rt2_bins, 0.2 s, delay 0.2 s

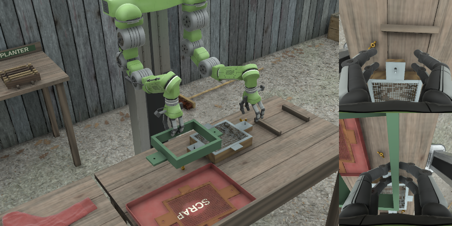R 467 -224 173, 3 0 -100, -100 0 -3, 8, tips 18 -11 146, 18 13 145, -18 13 146, -18 -11 146. L 501 248 101, 0 15 -99, 100 0 0, 81, tips 18 48 146, 18 -49 146, -18 -48 147, -18 48 147. Base. Camera 1670 -1000 1150, -72 45 -52, 56 83 -5

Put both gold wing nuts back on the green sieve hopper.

0 119 167 125 129 126 128 255 128 128 128 128 128 128 128 128 128 128 128 128 128 135 129 120 128 128 93 128 128 128 128 128 128 128 128 128 128 128 128 128 128 128
